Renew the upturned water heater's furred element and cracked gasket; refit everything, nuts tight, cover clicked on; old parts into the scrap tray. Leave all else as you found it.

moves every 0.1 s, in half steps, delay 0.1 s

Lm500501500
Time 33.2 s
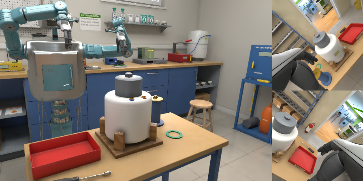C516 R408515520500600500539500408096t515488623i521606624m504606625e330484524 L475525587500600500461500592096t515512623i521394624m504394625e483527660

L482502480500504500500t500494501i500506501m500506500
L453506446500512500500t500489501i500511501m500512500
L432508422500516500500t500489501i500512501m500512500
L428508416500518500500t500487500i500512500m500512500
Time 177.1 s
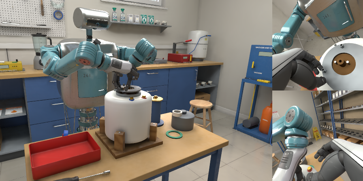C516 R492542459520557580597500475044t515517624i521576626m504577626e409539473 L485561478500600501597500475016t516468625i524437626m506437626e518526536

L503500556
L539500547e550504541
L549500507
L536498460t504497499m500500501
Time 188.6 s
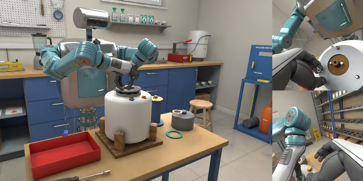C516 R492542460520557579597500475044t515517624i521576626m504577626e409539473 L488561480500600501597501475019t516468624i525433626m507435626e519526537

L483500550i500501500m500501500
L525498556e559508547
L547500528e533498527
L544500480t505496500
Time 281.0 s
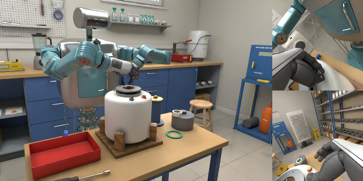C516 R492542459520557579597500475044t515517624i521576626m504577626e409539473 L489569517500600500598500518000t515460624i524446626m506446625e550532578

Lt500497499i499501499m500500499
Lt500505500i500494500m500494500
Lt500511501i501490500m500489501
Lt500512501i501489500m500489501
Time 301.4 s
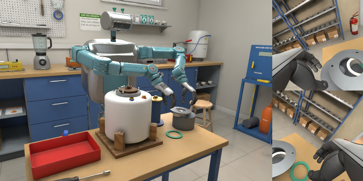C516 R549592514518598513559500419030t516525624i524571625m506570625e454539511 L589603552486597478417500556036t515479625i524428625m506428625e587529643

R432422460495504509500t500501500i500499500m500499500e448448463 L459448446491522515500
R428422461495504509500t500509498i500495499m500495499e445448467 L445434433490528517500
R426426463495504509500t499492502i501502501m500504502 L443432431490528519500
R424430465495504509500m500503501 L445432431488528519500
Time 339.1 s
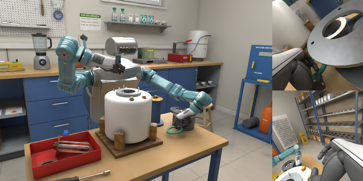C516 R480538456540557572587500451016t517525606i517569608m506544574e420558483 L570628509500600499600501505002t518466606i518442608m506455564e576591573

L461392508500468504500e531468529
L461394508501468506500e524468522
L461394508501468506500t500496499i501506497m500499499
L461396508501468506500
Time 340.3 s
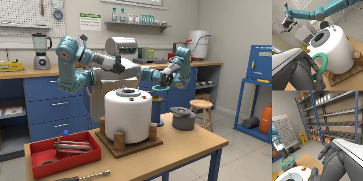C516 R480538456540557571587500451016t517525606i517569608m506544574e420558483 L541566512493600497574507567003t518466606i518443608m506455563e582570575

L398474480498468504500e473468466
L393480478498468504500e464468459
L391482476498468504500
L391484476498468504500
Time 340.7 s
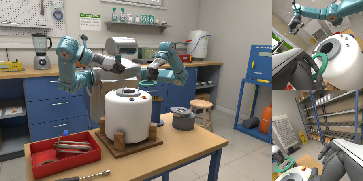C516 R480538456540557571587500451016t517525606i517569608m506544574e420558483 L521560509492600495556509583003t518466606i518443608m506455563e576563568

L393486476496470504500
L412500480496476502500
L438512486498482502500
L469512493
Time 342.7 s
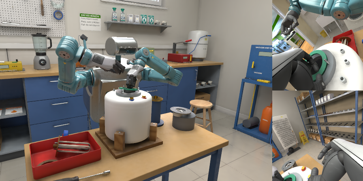C516 R480538456540557571587500451016t517525606i517569608m506544574e420558483 L495570504493599489533512594002t517466606i519443607m506455563e564562558

Lt500502500i500499500
Lt500503500i500498500
Lt500504501i500497501
Lt500507501i500493500m500501502
Lt500511501i499491500m500501505
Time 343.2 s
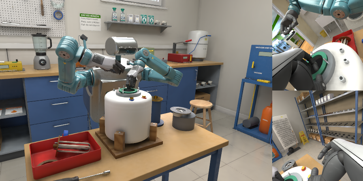C516 R480538456540557571587500451016t517525606i517569608m506544574e420558483 L495571504494599489533512594005t517468605i519441607m506455563e564563558

Lt499511501i498492500m500500506
Lt499510501m500500506
L500500502m500500506
L500484500t500504502m500501505
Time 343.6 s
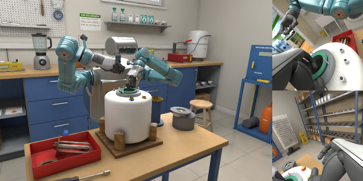C516 R480538456540557571587500451016t517525606i517569608m506544574e420558483 L495570504494599489533512594019t517477605i518432608m506455569e564562558

L500464500m500501504
L500452500t500496501
L500454500t500494500
L500472500
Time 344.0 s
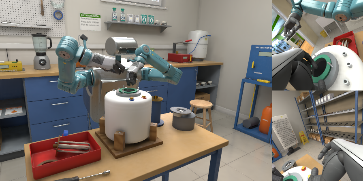C516 R480538456540557571587500451016t517525606i517569608m506544574e420558483 L495564504494599489533512594022t517481607i517431608m506456574e563558557

hold
hold
Lt500499499
hold
R502502504 L519488492503496514500
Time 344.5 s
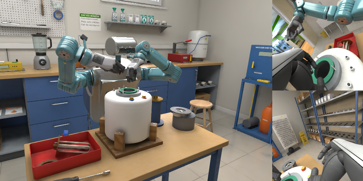C516 R480538456540557571587500451016t517525606i517569608m506544574e420558483 L495561504494599489533512594016t517475607i517431608m506456574e562556557

R505508510 L556470477510488537500
R507510511 L585458464515484555500
L595454459516482563500
L593452461516482563500
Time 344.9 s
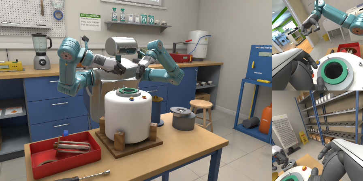C516 R481540458540557571587500451016t517525606i517569608m506544574e420561483 L507554498466594496522512597015t517474606i517431608m506456574e567560560

L591454463516482563500
L589456463516482561500
L589458461516480561500
L568468471513484547500
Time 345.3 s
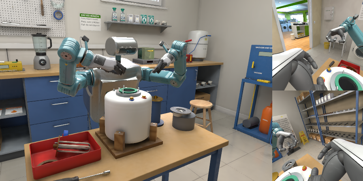C516 R481540458540557571587500451016t517525606i517569608m506544574e420561483 L524543490428570500505505600015t517474606i517431608m506456574e571565563

L533484487506492524500
hold
L498500498500500500500
hold
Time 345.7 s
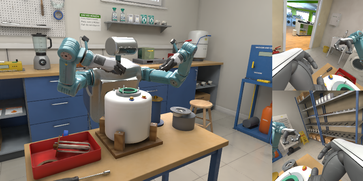C516 R481540458540557571587500451016t517525606i517569608m506544574e420561483 L530539487418557499499500600015t517474606i517431608m506456574e571565563

hold
hold
R500490502 L498490502
R498476504e507476507 L498476504e492478503
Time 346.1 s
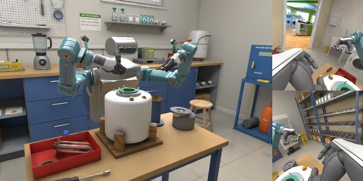C516 R481539458540557571587500451016t517525606i517569608m506544574e420561483 L530539487418557499499500600015t517474606i517431608m506456574e571565563

R496462504e509458515 L496462504498500498500e482464504
R497450506e510440519 L497450506e476452504
R498448502e510432521 L498448502e474446502
R502456500498500500500e508438519 L500458500e476450504
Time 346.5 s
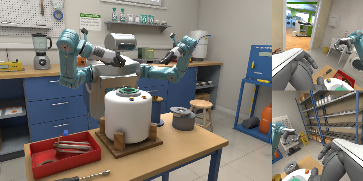C516 R481530459540557572587500451016t517525606i517569608m506544574e421553485 L530530488419558498499501600015t517474606i517431608m506456574e568558563

R502462500e506442520 L500462500e478454506
R500462500e504438520 L500460500e480452506
R500462500e504436520 L500462500e480452506
R500464498e504436522 L502464500e481454508
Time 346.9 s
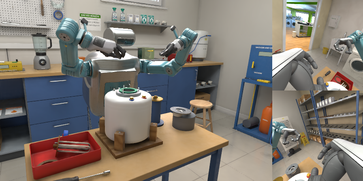C516 R481522459540558571587499451016t517525606i517569608m506544574e423539490 L530521488419558499499501600015t517474606i517431608m506456574e563547564

R500462498e506426526 L500462500e480452506
R500462498e507414529 L500464500e480452506
R500458502e503404534 L502464498e481450508
R497452508e499414530 L500464498e481448508
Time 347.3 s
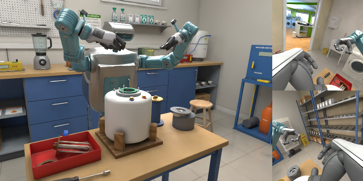C516 R481514458540558571587499451016t517525606i517569608m506544574e424523495 L530514488419558499499501600015t517474606i517431608m506456574e559537565

R491442515496500498500e492428525 L500460498e478444506
R489436515e490440521 L502460498e476442506
R490436517496500498500e490444517 L502462498e476440506
R491446515496500498500e491452515 L502468498e478446506
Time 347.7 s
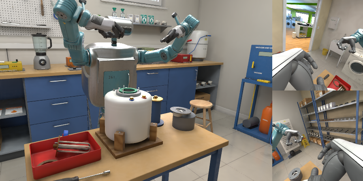C516 R479501462541559570587497451016t517525606i517569608m506544574e423507501 L530505488418558499499501600015t517474606i517431608m506456574e554525567

R495462509e493466509 L502482496502500502500e482462504
R498484502 Le490482499
Re498500502
hold
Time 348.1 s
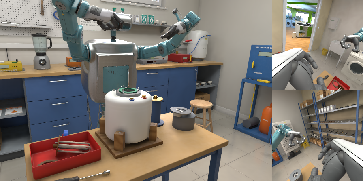C516 R478495463541560569587496451016t517525606i517569608m506544574e422499503 L530502487418557499499500600015t517474606i517431608m506456574e551516568

L500496500
hold
hold
R498512496500502500500
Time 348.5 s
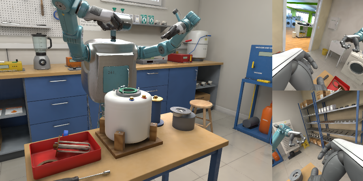C516 R478495463541559569587496451016t517525606i517569608m506544574e422499503 L530502487418557499499500600015t517474606i517431608m506456574e550516568

R496528496500506500500
R492538499502506500500
R492538501502506500500
R492534501502506500500
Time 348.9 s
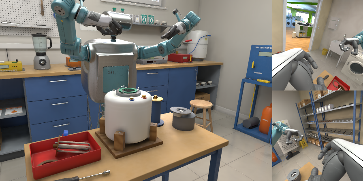C516 R477501463544559568585496448016t517525606i517569608m506544574e420514498 L530502487418557499499500600015t517474606i517431608m506456574e550516568

R490548497502508500500
R487574495502512500500
R483594494502516500500
R481600494504518502500
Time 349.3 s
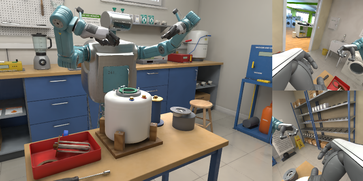C516 R475514462549559565581497441016t517525606i517569608m506544574e416530496 L530502487418557499499500600015t517474606i517431608m506456574e550516568

R481600494504518502500
R481600494504516502500
R484582496502514500500
R492544499
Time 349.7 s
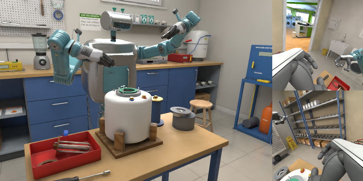C516 R471535461556557559573499431016t517525606i517569608m506544574e408552499 L530502487418557499499500600015t517474606i517431608m506456574e550516568

L500500500
hold
hold
hold
hold
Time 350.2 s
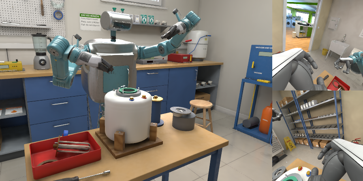C516 R471538460558557558571499430016t517525606i517569608m506544574e406557501 L530502487418557499499500600015t517474606i517431608m506456574e550516568

R502498500
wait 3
Lt500501501i499499501
Lt501505508i499493510m499500510
Lt502518517i501479517m498489531
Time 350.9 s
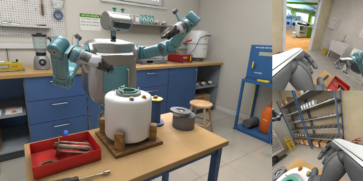C516 R471537460558557558572499430016t517525606i517569608m506544574e407556501 L530502487418557499499500600016t517475607i517431608m506457574e550516568

Lt501530517i505469515m499460548
Lt501532509i505472506m500446541
Lt498521501i506484500m502453521
Lt497510498i504494499m502470503
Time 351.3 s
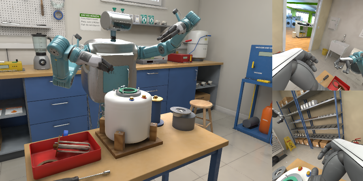C516 R471537460558557558572499430016t517525606i517569608m506544574e407556501 L530502487418557499499500600084t518506624i521398625m505416625e550516568

Lt497504499m501485499
hold
hold
hold
